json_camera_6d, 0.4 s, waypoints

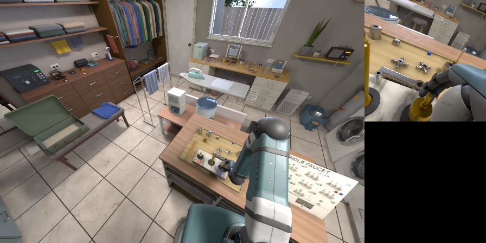R 308 332 885, -25 49 83, 68 -52 51, 47, tips 14 16 124, 24 78 125, 7 78 125. Base. Camera 941, 0 -70 -71
{"arm": {"position": [0.308, 0.332, 0.885], "rotation": [-0.686, -0.697, 0.207, 0.683, -0.521, 0.511], "gripper": 0.047, "thumb": [0.014, 0.016, 0.124], "index": [0.024, 0.078, 0.125], "middle": [0.007, 0.078, 0.125]}, "base": [0.000, 0.000, 0.000]}

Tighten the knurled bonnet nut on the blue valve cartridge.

{"arm": {"position": [0.308, 0.330, 0.886], "rotation": [-0.854, -0.466, 0.230, 0.501, -0.621, 0.603], "gripper": 0.046, "thumb": [0.015, 0.016, 0.124], "index": [0.024, 0.078, 0.125], "middle": [0.007, 0.078, 0.125]}, "base": [0.000, 0.000, 0.000]}
